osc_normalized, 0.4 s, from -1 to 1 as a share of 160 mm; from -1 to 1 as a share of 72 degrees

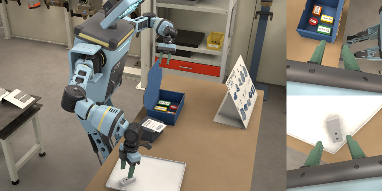R 375 -633 70, -13 -12 -98, 77 -64 -2, 56. L 315 209 225, 1 -71 -71, -100 0 -1, 40. Base. Camera 796 -1691 1148, -27 82 -51, 95 31 0

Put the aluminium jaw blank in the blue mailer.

[0.006, -0.009, -0.069, -0.006, 0.001, 0.007, -0.02, 0.000, 0.000, 0.000, 0.000, 0.000, 0.000, 0.27, 0.000, 0.000, 0.000]
